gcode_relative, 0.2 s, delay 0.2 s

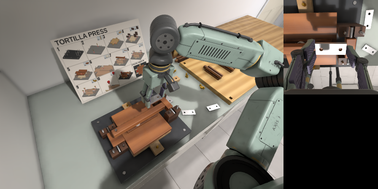R 554 76 1036, 0 -1 -100, 29 -96 1, 63. Base. Camera 261 218 1444, 60 -19 -78, -26 -96 3

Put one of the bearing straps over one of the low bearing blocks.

G91 G1 X-10.0 Y50.0 Z-0.5 A-0.1 B-0.2 C0.4 S53.7
